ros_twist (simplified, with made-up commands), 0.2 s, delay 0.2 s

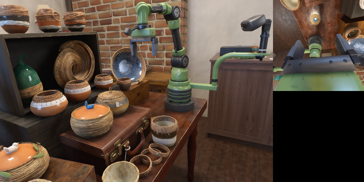R 263 -83 996, 0 0 -100, 0 -100 0, 94. Camera 998 308 1081, -81 -49 -30, -50 86 -6

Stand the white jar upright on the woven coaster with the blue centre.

twist: {linear: {x: 0.042, y: 0.062, z: -0.060}, angular: {x: 0.00, y: 0.00, z: -0.08}}
gripper: {position: 0.071}
